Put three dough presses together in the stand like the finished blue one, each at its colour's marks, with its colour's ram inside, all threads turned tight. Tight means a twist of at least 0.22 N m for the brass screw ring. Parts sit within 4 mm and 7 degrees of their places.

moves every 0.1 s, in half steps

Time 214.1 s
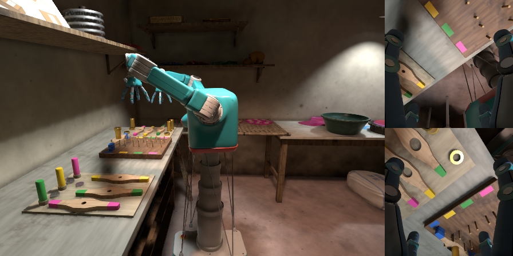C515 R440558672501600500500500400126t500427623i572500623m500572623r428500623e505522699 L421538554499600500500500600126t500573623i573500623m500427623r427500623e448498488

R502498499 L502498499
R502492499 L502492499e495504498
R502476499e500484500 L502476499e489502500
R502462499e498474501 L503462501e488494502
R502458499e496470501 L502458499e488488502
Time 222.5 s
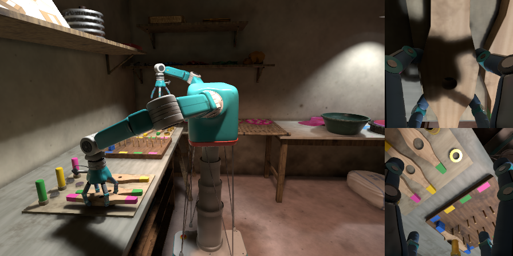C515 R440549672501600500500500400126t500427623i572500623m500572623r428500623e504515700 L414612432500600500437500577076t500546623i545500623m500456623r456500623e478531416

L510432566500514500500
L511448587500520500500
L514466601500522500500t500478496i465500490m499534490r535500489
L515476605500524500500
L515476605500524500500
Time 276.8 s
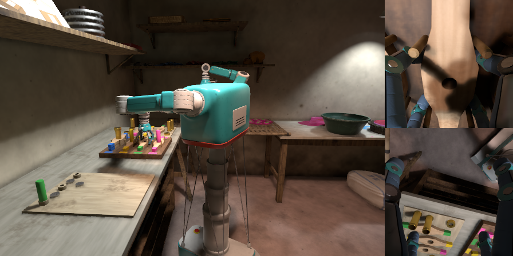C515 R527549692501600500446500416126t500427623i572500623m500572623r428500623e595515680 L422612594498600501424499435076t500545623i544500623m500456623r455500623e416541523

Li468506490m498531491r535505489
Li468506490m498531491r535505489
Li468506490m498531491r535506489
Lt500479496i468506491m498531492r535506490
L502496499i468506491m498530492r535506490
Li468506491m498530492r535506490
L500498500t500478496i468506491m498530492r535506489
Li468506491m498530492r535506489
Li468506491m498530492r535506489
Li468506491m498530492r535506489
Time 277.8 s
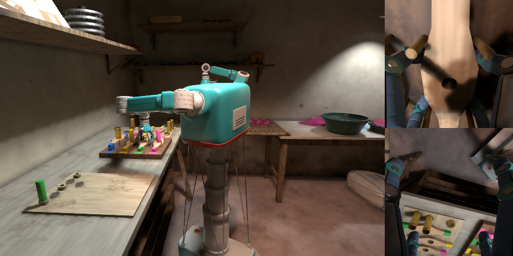C515 R527549691501600500446500416126t500427623i572500623m500572623r428500623e595515680 L422612594499600501424500435076t500546623i544500623m500456623r455500623e416542523

Lt500483497i475505494m498523495r527505493
Lt500494499i491502499m499508499r510502499
Lt500501500i501500500m500499500r499500500
Lt500502500i502500500m500498500r498500500
Lt500503500i503500500m500497500r497500500
Lt500504500i503500500m500497500r497500500
Li503500500m500497500r497500500
Lt500501500i503500500
L502492499
L501470497
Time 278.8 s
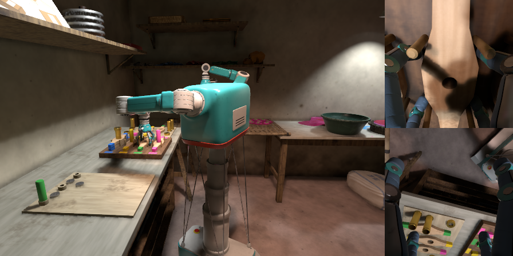C515 R527549691501600500446500416126t500427623i572500623m500572623r428500623e595515680 L422611594498600501424499435087t500551623i550500623m500451623r450500623e416542523

L500444494t500495500i495500500m500505500r505500500
L493424479499502498500t500487500i487500500m500512500r512500500
L483422457497504497500m500512500r512500500
L469448430497506499500t500488500i488500500m500511500r512500500
L461478408500510500500t500495499i491500499m500509499r509500499
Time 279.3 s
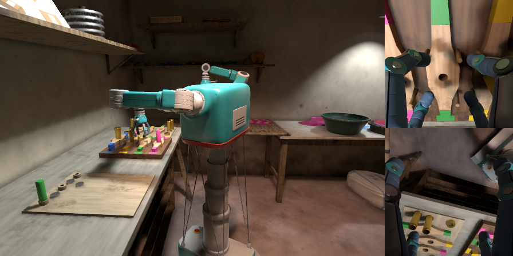C515 R527549692501600500446500416126t500427623i572500623m500572623r428500623e595515680 L417596582499600500421499438060t500536623i536500623m500463623r463500623e412532513

L458492398500510500500t500498500i498500500m500503500r502500500
L458494398500510500500t500495499i493500499m500507499r507500499
L459494400499510498500t500487497i483500495m500517495r517500495
L457494401499510498500t500498500i496500500m500504500r504500500
L457494401500510500500t500504502i506500502m500494502r495500502
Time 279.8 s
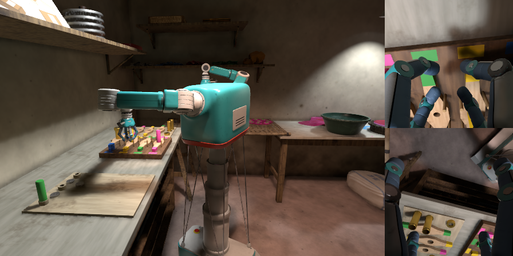C515 R527549691501600500446500416126t500427623i572500623m500572623r428500623e595515680 L405595554500600500416500446041t500529622i525500621m500475621r474500621e411529485

L458494398500510500500t500507502
L459494400500510500500i506500501m500494501
L457494401498510501500t500501500
L457494401498508501500r499500500e530476428
L457494401500508500500
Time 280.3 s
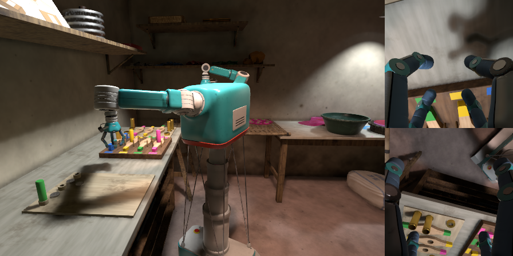C515 R527549691501600500446500416126t500427623i572500623m500572623r428500623e595515680 L393594526500600500411500454054t500534623i533500623m500467623r467500623e417525462

L456494399500510500500
L459496400500510500500
L459494400500510500500
L456494399500510500500
L457494401500510500500
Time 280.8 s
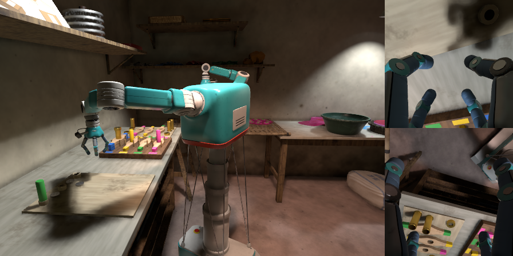C515 R527549691501600500446500416126t500427623i572500623m500572623r428500623e595515680 L381593498500600500407500463054t500534623i534500623m500466623r467500623e427521447

L458494398501510502500
L459494400499510503500
L457494401498510501500
L457494401500510500500
L457496401500510500500
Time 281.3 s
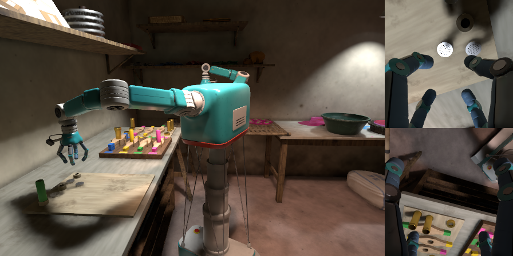C515 R527549691501600500446500416126t500427623i572500623m500572623r428500623e595515680 L369592471500600500404500471054t500534623i534500623m500466623r467500623e432520441

L457494401500510500500
L459494400500510500500
L457494401498510501500
L458494404498510501500
L466496421501508502500
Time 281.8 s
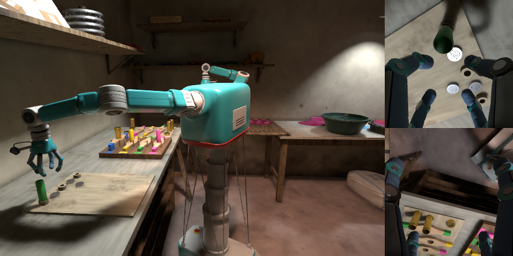C515 R527549691501600500446500416126t500427623i572500623m500572623r428500623e595515680 L357591444500600500402500480054t500534623i534500623m500466623r467500623e429525443

L476496438499506503500
L488496466498504501500
L496496489
hold
hold
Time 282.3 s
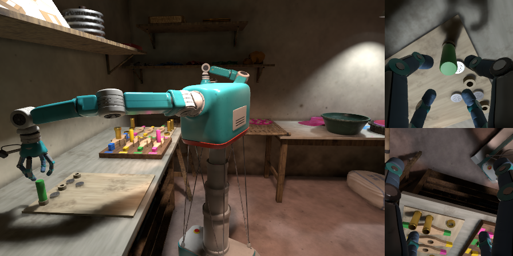C515 R527549691501600500446500416126t500427623i572500623m500572623r428500623e595515680 L355591438500600500402500483054t500534623i534500623m500466623r467500623e426528446

L502518499t500496500i496500500m500504500r504500500
L501538497t500494498i493500498m500507498r508500498
L499544498t500497500i497500500m500503500r503500500e494516508
L500538500t500495499i493500498m500508498r508500498
L502522499t500489497i485500495m500515495r515500495
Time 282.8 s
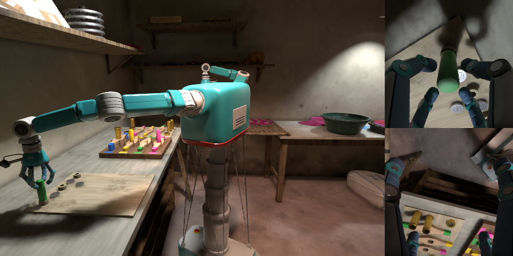C515 R527549691501600500446500416126t500427623i572500623m500572623r428500623e595514680 L355601438500600500402500482040t500527622i526500622m500474622r474500622e425532447

Lt500501501i501500501m500498501r498500501
Lr493500502
Lm500491503
Lt500496500i498500501m500503501r503500501
Lt500489500i490500500m500510500r510500500
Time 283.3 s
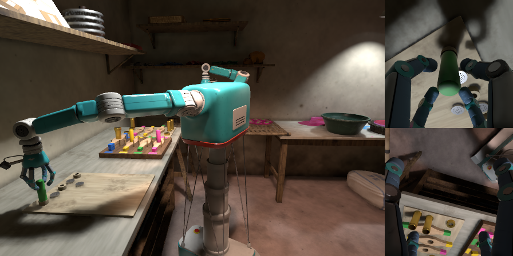C515 R527549691501600500446500416126t500427623i572500623m500572623r428500623e595515680 L355601437500600500402500483039t500526623i526500623m500473623r474500623e425532447

Lt500493498i491500497m500509497r509500497
Lt500498500i498500500m500503500r503500500
Lt500497499i496500499m500504499r504500499
Lt500488496i485500494m500515494r515500494
Lt500499500i499500500m500501500r501500500
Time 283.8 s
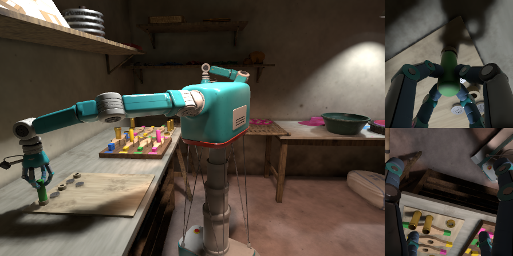C515 R527549691501600500446500416126t500427623i572500623m500572623r428500623e595515680 L355601437500600500402500483022t500518622i518500622m500482622r482500622e425532447

Lt500493497i489500495m500511495r511500495
Lt500486492i479500488m500521488r521500488
Lt500481488i473500482m500527482r528500482
L500494500i474500483m500526483
L500472500t500482489i473500483m500526483
L505452507m500527483r527500482
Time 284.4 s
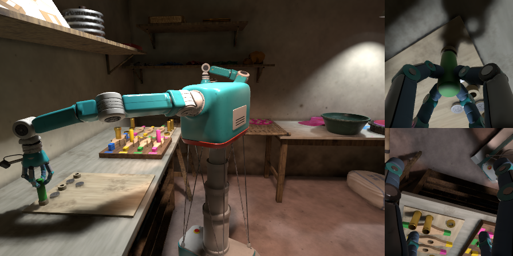C515 R527549691501600500446500416126t500427623i572500623m500572623r428500623e595515680 L354599438500600500402500483020t500517621i517500621m500483621r483500621e425531447

L520452533t500482489
L537462563
L550480582
L553494590
L551500592
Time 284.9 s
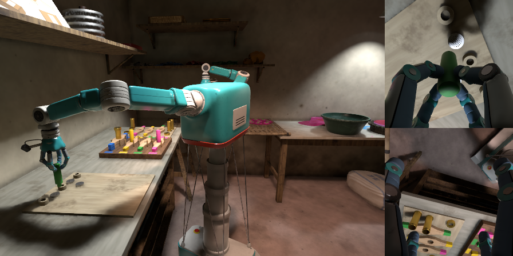C515 R527549691501600500446500416126t500427623i572500623m500572623r428500623e595515680 L364591455499600500402499482020t500517621i517500621m500483621r483500621e433520439

L551502592
L551500592
L554500593
L554500593
L553500592
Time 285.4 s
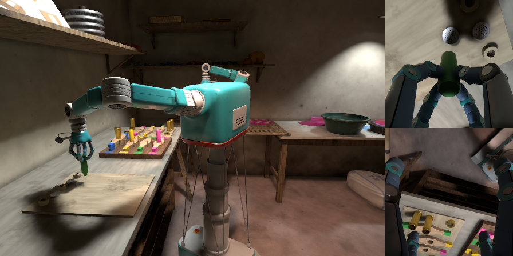C515 R527549691501600500446500416126t500427623i572500623m500572623r428500623e595515680 L378592481499600500402499483020t500517621i517500621m500483621r483500621e434518439

L551500590
L551502592e477504525
L551500592
L551500592
L553500590
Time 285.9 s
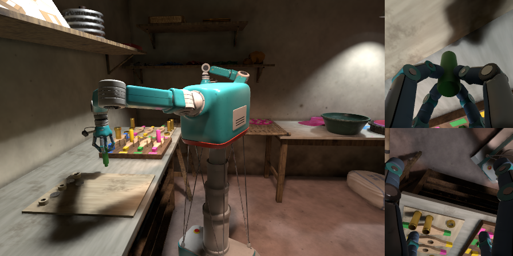C515 R527549691501600500446500416126t500427623i572500623m500572623r428500623e595515680 L392593507499600500402499483020t500517621i517500621m500483621r483500621e428521446

L553500590
L551500592
L550500588
L542500572e470510555
L530498551
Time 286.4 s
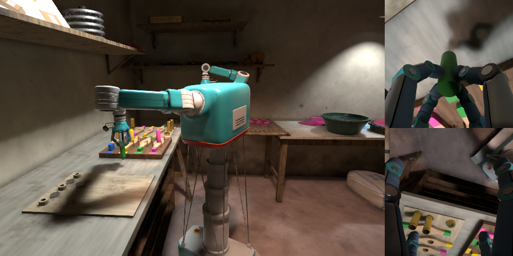C515 R527549692501600500446500416126t500427623i572500623m500572623r428500623e595515680 L405594530499600500402499483020t500517621i517500621m500483621r483500621e418525460

L518498528
hold
hold
hold
B500500501
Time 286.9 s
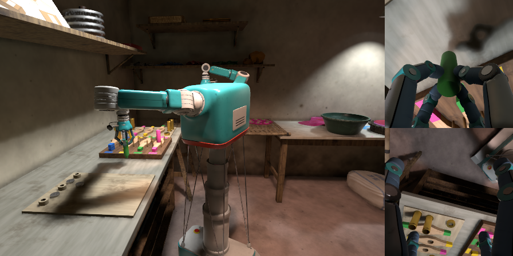C515 R527549691501600500446500416126t500427623i572500623m500572623r428500623e595515680 L408594534499600500402499483020t500517621i517500621m500483621r483500621e417526463

B503500510
B509500526
L499498498 B514501543
R494500500 B518501557
R496498499 B520502562
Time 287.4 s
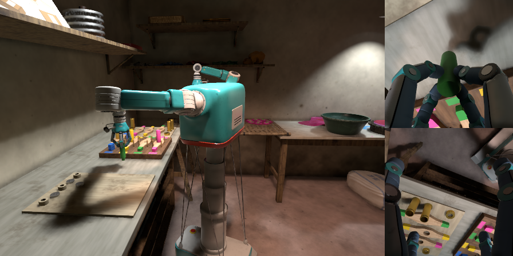C515 R506549693501600500456500410126t500427623i572500623m500572623r428500623e575515689 L405594522499600500404499471020t500517621i517500621m500483621r483500621e422526453

L499498498 B520504560
B519506550
B515507532
L501496502 B509509510
R509498501 L504494505 B504510499
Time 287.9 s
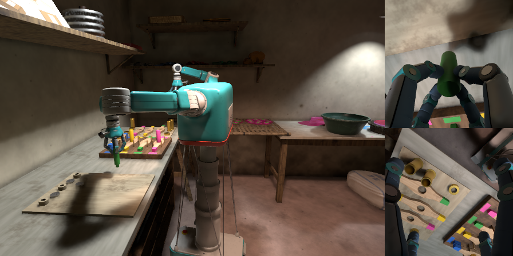C515 R471549691501600500473500404126t500427623i572500623m500572623r428500623e540516700 L404594505500600500411500454020t500517621i517500621m500483621r483500621e434526440

hold
hold
hold
hold
hold
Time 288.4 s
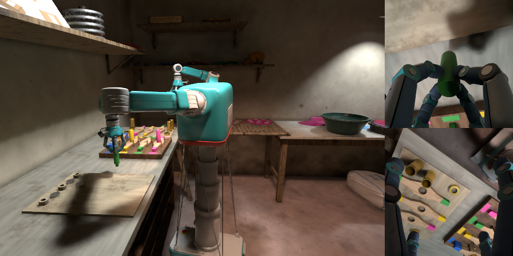C515 R472549691501600500472500404126t500427623i572500623m500572623r428500623e541515700 L403594506500600500411499455020t500517621i517500621m500483621r483500621e433526441

R502496499
hold
hold
L501474502 B500500500
L503452509
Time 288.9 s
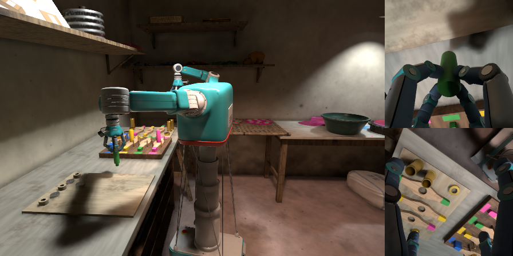C515 R472549691501600500472500404126t500427623i572500623m500572623r428500623e541515700 L403592506499600500411500455020t500517621i517500621m500483621r483500621e432525441

L509450539
L517454568
L520468586
L520486595
L521492596502500499500
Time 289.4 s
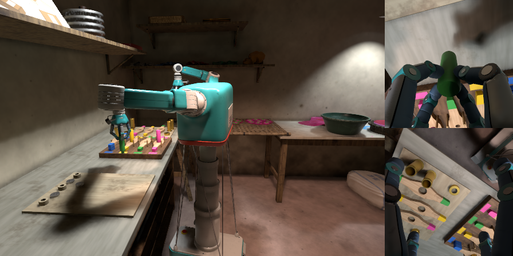C515 R472549691501600500472500404126t500427623i572500623m500572623r428500623e541515700 L407583525499600500411499455020t500517621i517500621m500483621r483500621e424523454

L521490596e463500583
L522490598e468496590
L521492596r528500481
L521492596
L523492596503500501500
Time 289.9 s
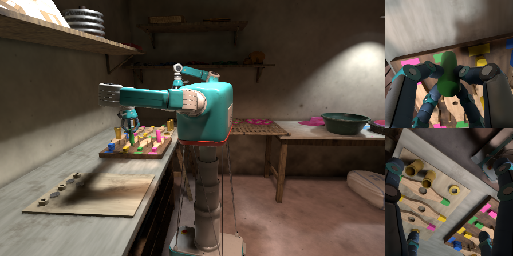C515 R472549691501600500472500404126t500427623i572500623m500572623r428500623e541515700 L413581552500600500411500455020t500517621i517500621m500483621r483500621e415524479

L523492596
L521490596
L521490596
L523492596
L523492596
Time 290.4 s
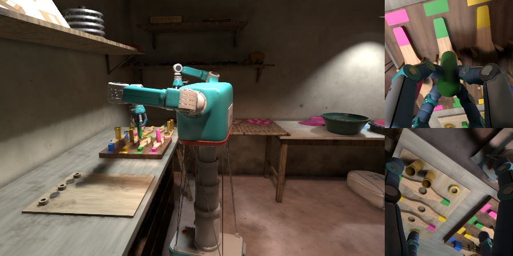C515 R472549691501600500472500404126t500427623i572500623m500572623r428500623e541515700 L418579579500600501411500455020t500517621i517500621m500483621r483500621e416524506

L521496590
L515512562
L509528531
L501520510
hold
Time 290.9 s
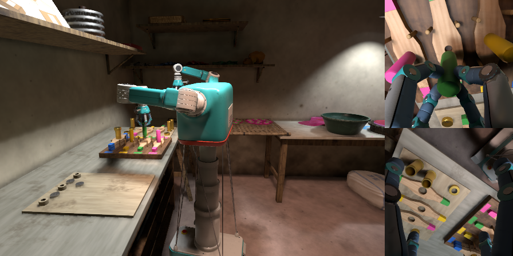C515 R472549691501600500472500404126t500427623i572500623m500572623r428500623e541515700 L421583594499600501411500455020t500517621i517500621m500483621r483500621e420526521

L502498499502500499500
hold
L502500499
L504510499
L504522499
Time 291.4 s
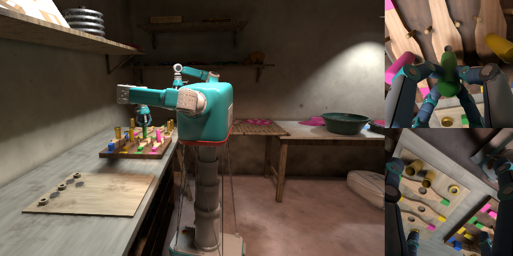C515 R472549691501600500472500404126t500427623i572500623m500572623r428500623e541515700 L422585594500600502411501455020t500517621i517500621m500483621r483500621e420527520

L504524499
L502520499
L502516499
L502514499
L502514499
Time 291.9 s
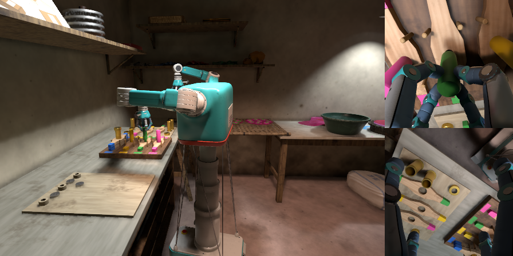C515 R472549691501600500472500404126t500427623i572500623m500572623r428500623e541515700 L422591594500600502411501455020t500517621i517500621m500483621r483500621e420531520

L502514499
L502512499
L502510499
hold
hold
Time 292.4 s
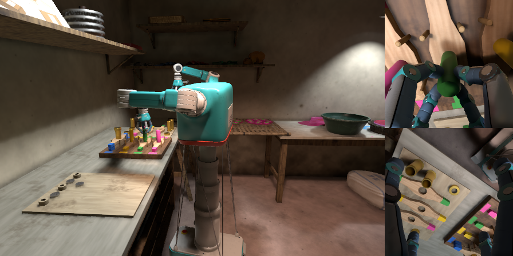C515 R472549691501600500472500404126t500427623i572500623m500572623r428500623e541515700 L422594594500600502411501455020t500517621i517500621m500483621r483500621e420533521

hold
R490512514500508500500t500508500i492500500m500492500r508500500 L500498500t500491496i485500493m500515493r515500492
R479528531500518500500t500512500i488500500m500488500r512500500 Lt500499500i499500500m500501500r501500500
R467542545500528500500t500511500i489500500m500489500r511500500 Lt500501500i501500500m500499500r499500500
R460552554500534500500t500508499i490500499m500490499r510500499 Lt500502500i502500500m500498500r498500500
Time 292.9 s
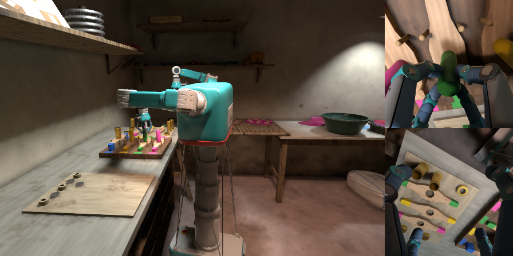C515 R468555698501600500460500408109t500438624i561500624m500561624r439500624e537520701 L422594594500600502411501455024t500519622i519500622m500482622r481500622e420532521

R457558558501538502500t500506500i490500500m500490500r510500500 Lt500503499i503500499m500497499r497500499
R457560559501538502500t500505500i489500500m500489500r511500500 Lt500506500i506500500m500494500r494500500
R460568556501534502500t500506500i488500500m500488500r512500500 Lt500506501i507500501m500493501r493500501
R464580549500530500500t500507500i489500500m500489500r511500500 Lt500505501
R474590535500522500500t500508500i489500500m500489500r511500500 Lt500503501m500496501r496500501
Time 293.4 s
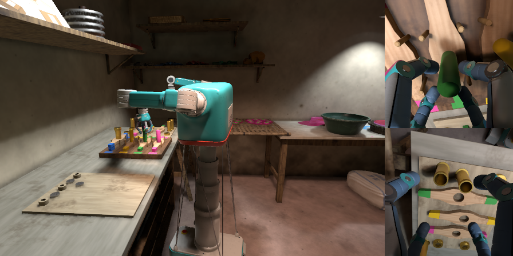C515 R456574713500600499432500426083t500448623i545500623m500545623r455500623e527532703 L422595594500600502411501455037t500526622i525500622m500475622r475500622e420533521

R485594522503514501500t500508500i495500500m500495500r505500500 L502494499i502500501
R495580510t500508500i495500500m500495500r505500500 L503472497498500501500
R499556503t500509500 L501450491498502501500
R502528499500500500500t500504499i488500498m500488498r512500498 L499448460498510501500
R502508499t500503500i499500500m500499500r501500500 L498456427497518499500
